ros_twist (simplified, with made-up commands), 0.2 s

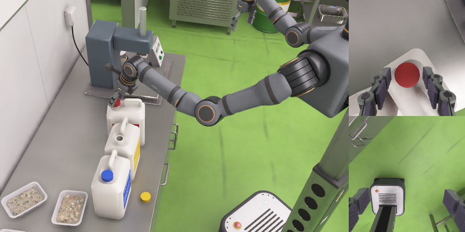R 642 -215 344, 0 0 -100, 0 -100 0, 106. L 644 507 245, 39 15 -91, 37 -93 1, 51. Camera -345 1098 1269, 53 -49 -70, -63 -77 6

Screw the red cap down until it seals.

right_twist: {linear: {x: 0.000, y: 0.000, z: 0.000}, angular: {x: 0.00, y: 0.00, z: 0.00}}
right_gripper: {position: 0.106}
left_twist: {linear: {x: 0.005, y: -0.008, z: -0.008}, angular: {x: 0.00, y: 0.00, z: 1.64}}
left_gripper: {position: 0.051}
